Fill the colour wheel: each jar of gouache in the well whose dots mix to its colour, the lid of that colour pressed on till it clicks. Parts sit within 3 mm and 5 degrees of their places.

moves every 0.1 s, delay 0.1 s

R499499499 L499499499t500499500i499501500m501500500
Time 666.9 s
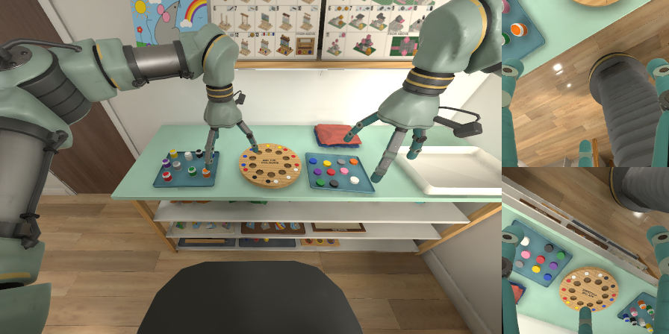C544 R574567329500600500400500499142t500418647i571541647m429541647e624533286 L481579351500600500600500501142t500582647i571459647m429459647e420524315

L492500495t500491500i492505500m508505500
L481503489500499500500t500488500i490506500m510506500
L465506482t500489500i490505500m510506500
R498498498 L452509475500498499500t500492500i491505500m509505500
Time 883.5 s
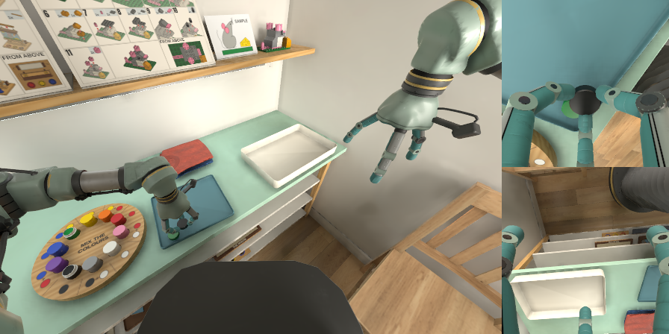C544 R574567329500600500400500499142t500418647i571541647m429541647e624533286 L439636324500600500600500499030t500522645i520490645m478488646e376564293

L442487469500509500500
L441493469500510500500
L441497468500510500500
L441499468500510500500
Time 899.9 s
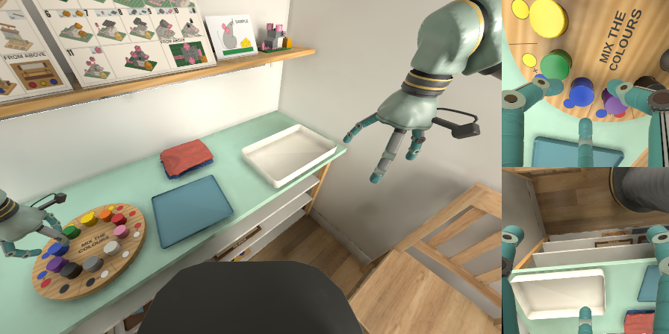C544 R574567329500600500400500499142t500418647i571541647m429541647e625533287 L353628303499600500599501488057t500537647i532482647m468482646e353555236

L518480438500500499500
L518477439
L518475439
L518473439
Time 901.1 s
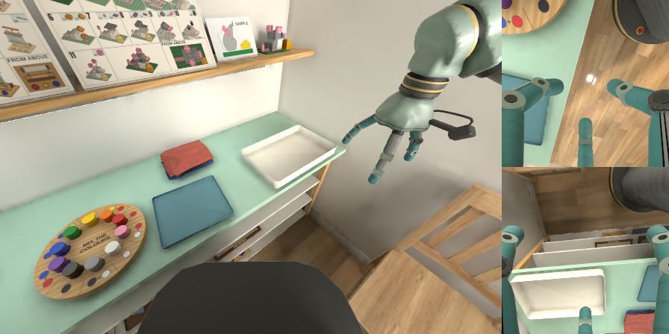C544 R574568330500600500400500499142t500418647i571541647m429541647e624534288 L370606243500600500599500488057t500537647i532482647m468482646e375551174

hold
L500498498
hold
hold
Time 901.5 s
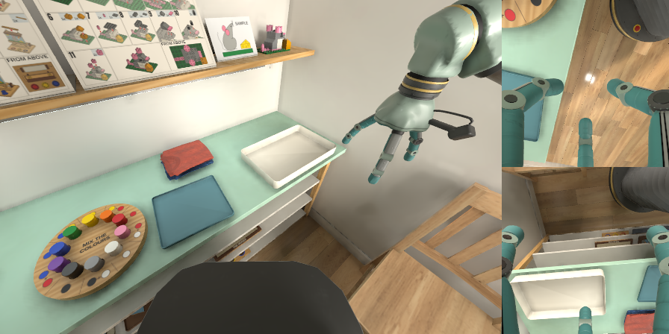C544 R574568330500600500400500499142t500418647i571541647m429541647e624534287 L370604240500600500599500488057t500537647i532482647m468482646e378549170

hold
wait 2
L499500499
hold
hold
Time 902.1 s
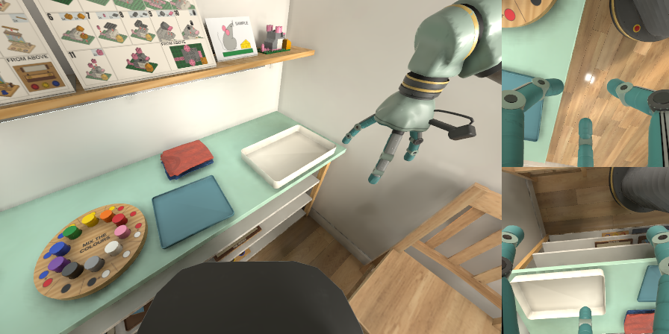C544 R574568330500600500400500499142t500418647i571541647m429541647e624534287 L370604240500600500599500488057t500537647i532482647m468482646e378549170

hold
hold
hold
hold
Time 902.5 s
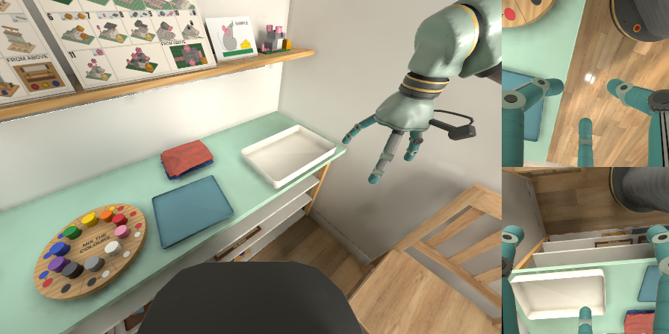C544 R574568330500600500400500499142t500418647i571541647m429541647e624534287 L370604240500600500599500488057t500537647i532482647m468482646e378549170

hold
hold
hold
hold
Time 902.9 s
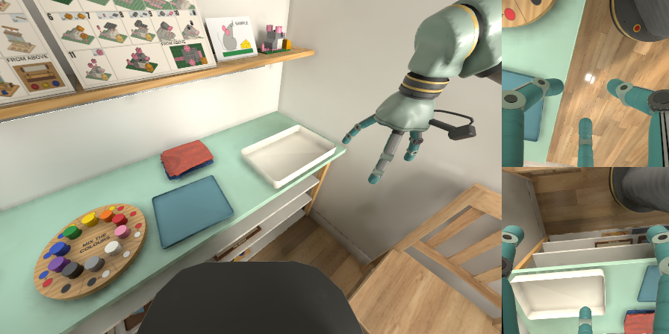C544 R574568330500600500400500499142t500418647i571541647m429541647e624534287 L370604240500600500599500488057t500537647i532482647m468482646e378549170

done
